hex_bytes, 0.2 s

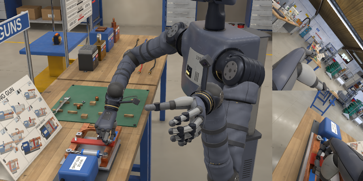R -115 815 1286, 1 100 0, -39 0 -92, 5, tips 17 32 106, 18 60 108, 7 45 63, -10 42 56, -22 42 51. L 52 370 691, -92 -4 -40, -40 11 91, 96, tips 15 12 123, 21 -106 124, 4 -106 125, -13 -107 122, -28 -104 102. Base. Camera 872, 0 41 91, 100 1 0

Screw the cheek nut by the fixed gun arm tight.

7F47F78007FF7FCD0CFFF800800800800800800800800800800800800800800800800800800800800800000800800800800800800800800800800800800800800800800800800
